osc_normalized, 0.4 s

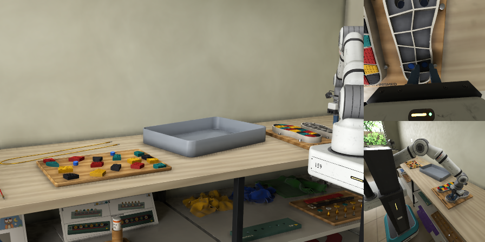R -399 -490 61, 0 -1 -100, -100 4 0, 25. Base. Camera 1254 1013 492, -47 -86 -19, -88 48 1

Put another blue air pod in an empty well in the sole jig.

[0.214, -0.059, 0.298, 0.000, 0.000, 0.000, 0.46, 0.000, 0.000, 0.000]
